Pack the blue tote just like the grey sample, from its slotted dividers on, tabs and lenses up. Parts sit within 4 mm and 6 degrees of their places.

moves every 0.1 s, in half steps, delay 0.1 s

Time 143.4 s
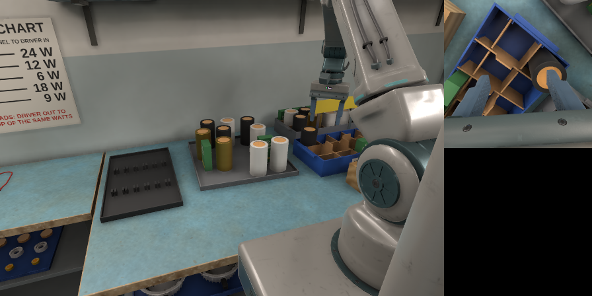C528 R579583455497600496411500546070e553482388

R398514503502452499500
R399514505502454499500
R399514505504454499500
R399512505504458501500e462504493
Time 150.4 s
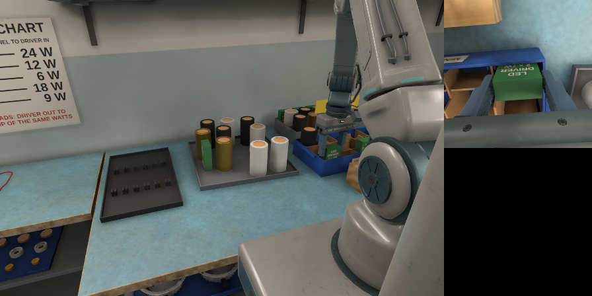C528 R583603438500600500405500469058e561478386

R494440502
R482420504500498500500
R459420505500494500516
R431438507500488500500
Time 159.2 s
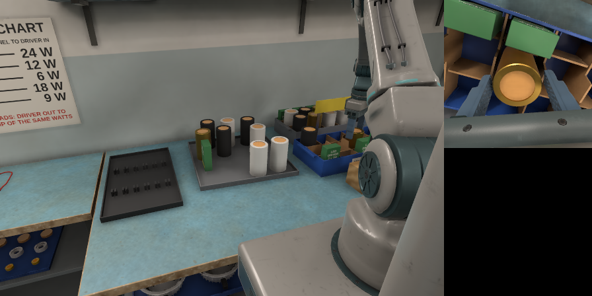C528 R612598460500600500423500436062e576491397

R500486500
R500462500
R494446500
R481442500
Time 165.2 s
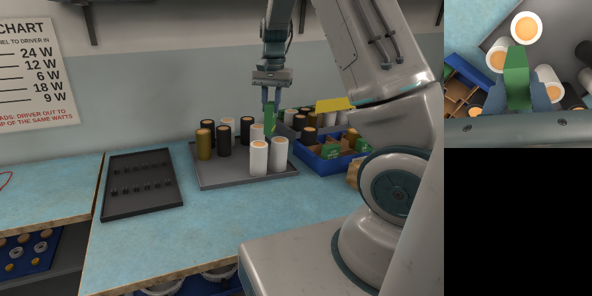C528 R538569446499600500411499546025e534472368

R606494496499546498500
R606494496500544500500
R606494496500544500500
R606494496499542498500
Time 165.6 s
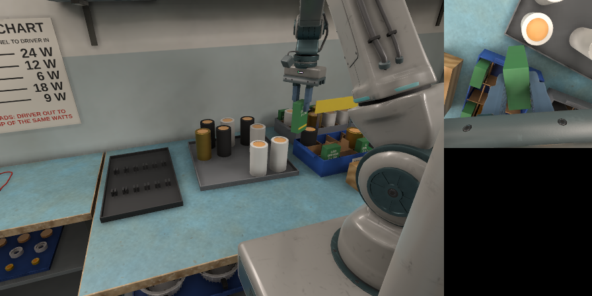C528 R561568445499600500432500573025e540471370

R606496496499538498500e520508523
R606504496502536499500e520514531
R602518497502532499500e526518536
R587540497499524498500
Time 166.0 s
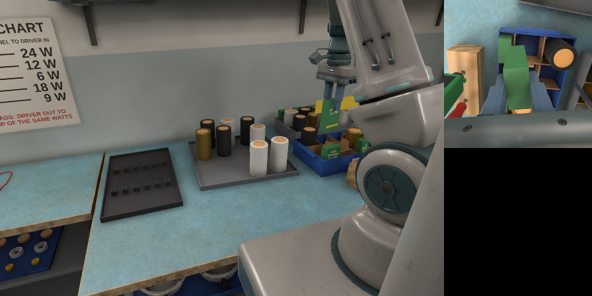C528 R584568444500600500456500590025e545473375

R568558497499518498500
R539556496500510500500
R516542497500504500500
R504522499
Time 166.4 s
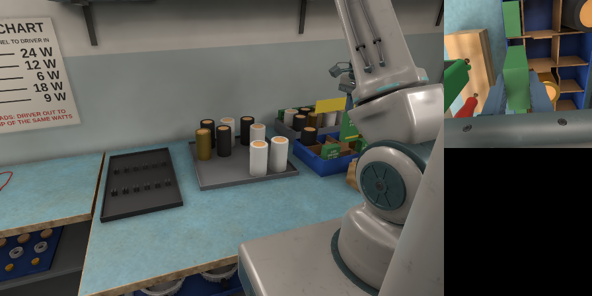C528 R599579443500600499470500595025e551478384

R500508500
hold
hold
R501512497503500501500
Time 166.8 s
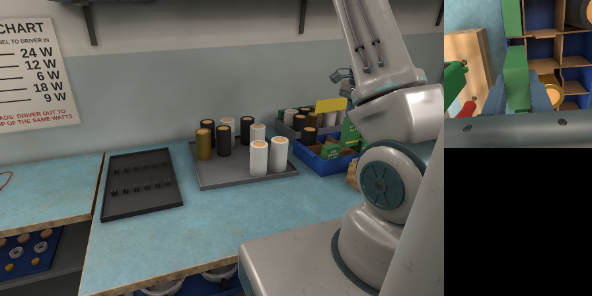C528 R599582443500600500470500595025e551479385

R503526497503500503500
R503540497
R502550499
R499560498
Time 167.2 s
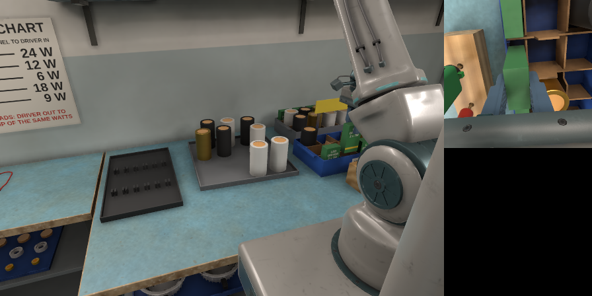C528 R600588443499600501470499595025e552481387

R499562498
R500552500
R500536500
R500524500
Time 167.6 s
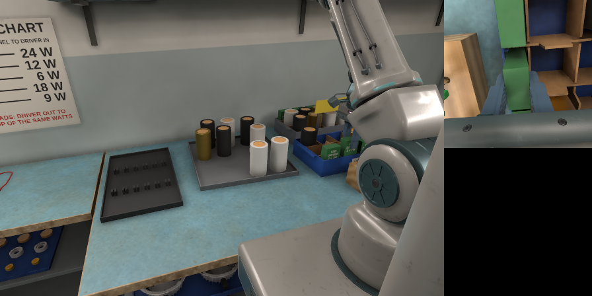C528 R600600443499600501470499595025e554486393

R500518500
R498510501
hold
R500502500501500502500
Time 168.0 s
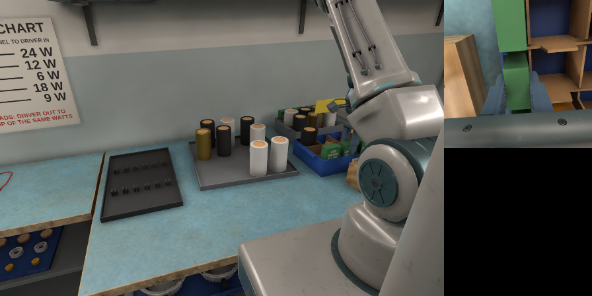C528 R600603443499600501470499595025e554488395

hold
hold
R498504501500498500510
R500502500500498500507
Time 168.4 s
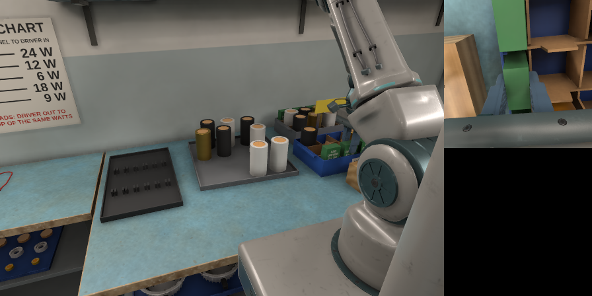C528 R600603443499600501470498595025e555488395

R500502500
hold
R500496500
R500478500
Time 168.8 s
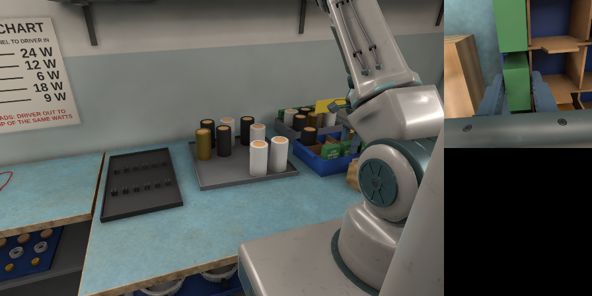C528 R600603443499600501469498595032e555488395

R500456500e488482483
R498430501
R499412503
R496418501
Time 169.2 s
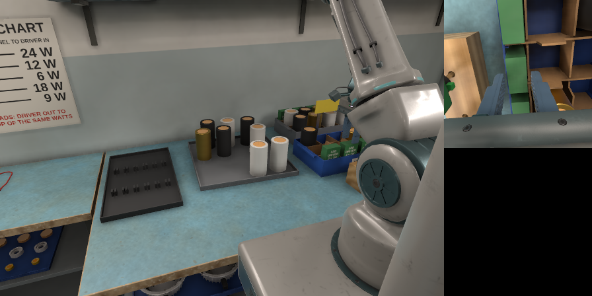C528 R600592443498600501469498595032e553484391

R485436500500496500540
R454458502498484501540
R425474503498470501527
R408488502499458498500
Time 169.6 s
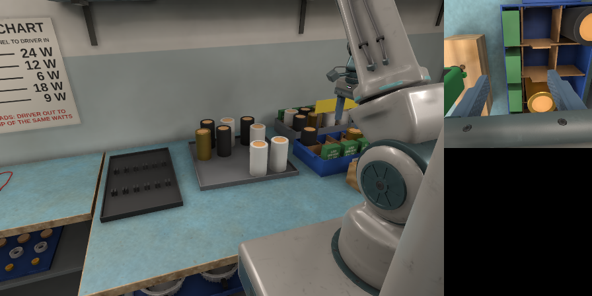C528 R593580443498600501462498592074e550477383

R402498502499452498500
R398504501498446501500
R398506503498444501500
R400508503500444500500e469498483
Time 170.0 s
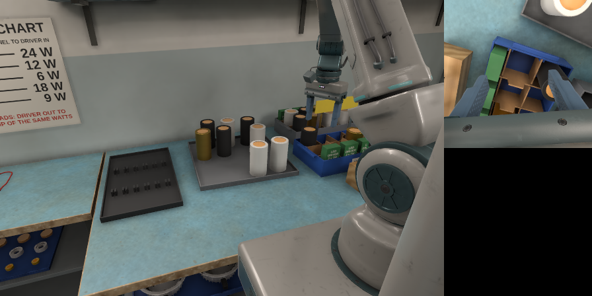C528 R572579443499600500430499572074e545474376

R400510503500446500500
R402516502499454498500
R413522503500462500500
R437526501500474500500
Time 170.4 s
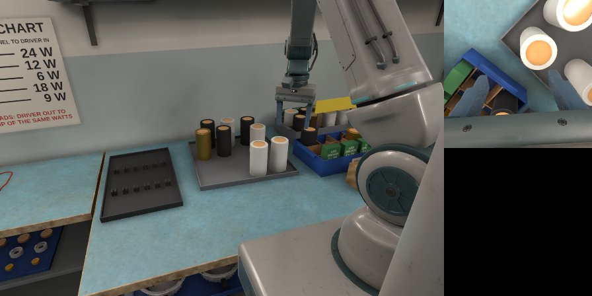C528 R550582444500600500409500541074e538474373

R466524500500488500500
R485514500
hold
R500500500
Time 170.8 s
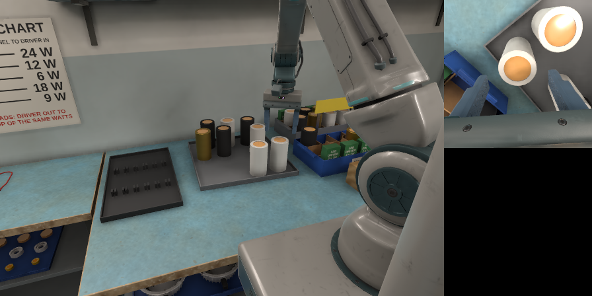C528 R543586444500600500405500533074e535476375

hold
R502502499
R502512499
R502526499
R502540499
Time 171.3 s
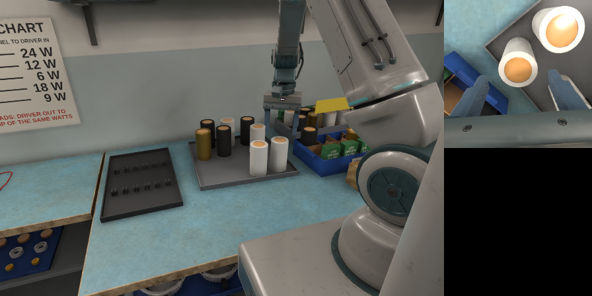C528 R544588444500600500406500533074e535476375

R501546497
R502540499
R500528500
R500516500
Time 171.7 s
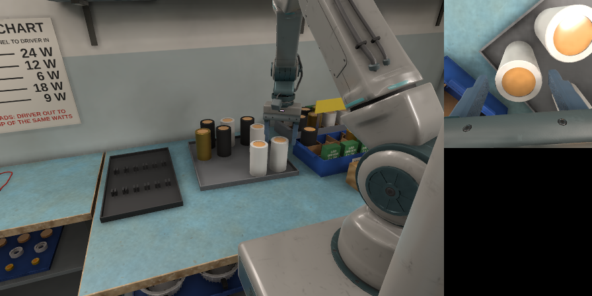C528 R544597444500600500406500533074e533480380

hold
hold
R500500500501498502460
R500500500500498500460
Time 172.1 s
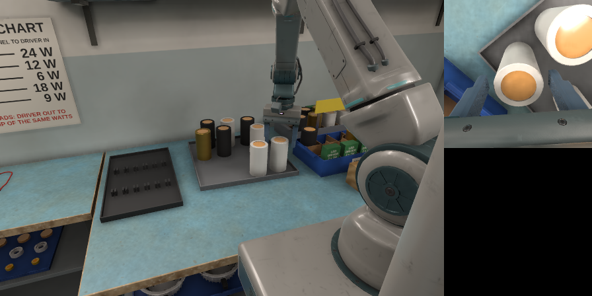C528 R544598444500600500405500533074e533481381

R500500500500500500460
R500500500500500500490
R500496500500500500490
R500476500500500500490
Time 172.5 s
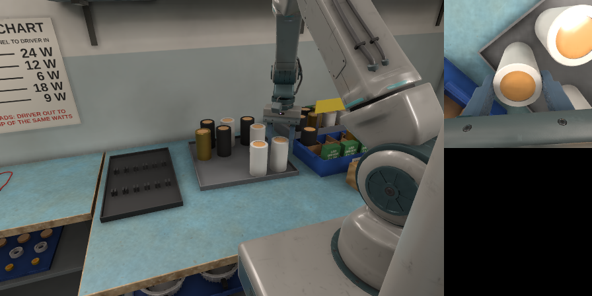C528 R544598444500600500405500532055e534481381

R500448500
R500418500
R505398503
R526398509
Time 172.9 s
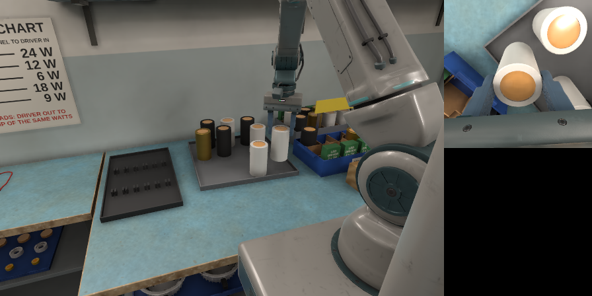C528 R544585444500600500405500532055e535476375

R551412515
R578440521500498500500e529490499
R596464526e529502518
R603482528500496500500
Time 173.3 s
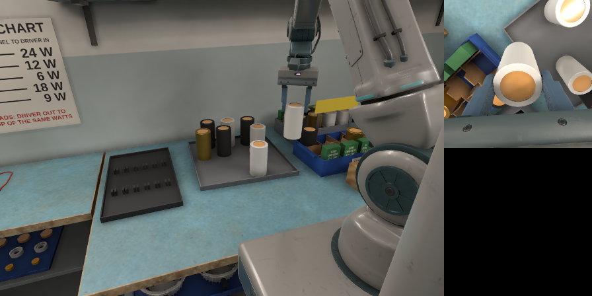C528 R557569447500600500405500531055e541471370

R607494527
R607498527500496500500
R605498527
R605498527500496500500
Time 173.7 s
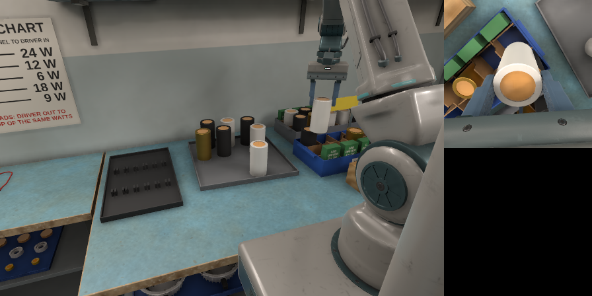C528 R580568453500600499404500529055e549474378

R605498527
R605498527502496499500
R605498527502496499500e549534543
R605498527500496500500e552540544
